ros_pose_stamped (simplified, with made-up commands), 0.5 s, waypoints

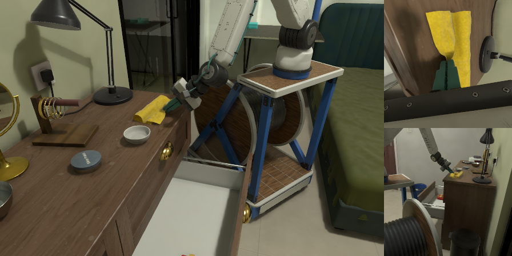R 210 -704 458, -54 -54 -64, -46 -45 77, 2. Camera 1008 -1122 912, -71 47 -52, 56 83 0
pose: {position: {x: 0.2101, y: -0.7039, z: 0.4584}, orientation: {x: 0.837, y: -0.348, z: -0.162, w: 0.390}}
gripper: {position: 0.0020}

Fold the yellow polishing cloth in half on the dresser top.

pose: {position: {x: 0.2015, y: -0.7141, z: 0.4865}, orientation: {x: 0.797, y: -0.401, z: -0.202, w: 0.403}}
gripper: {position: 0.0003}
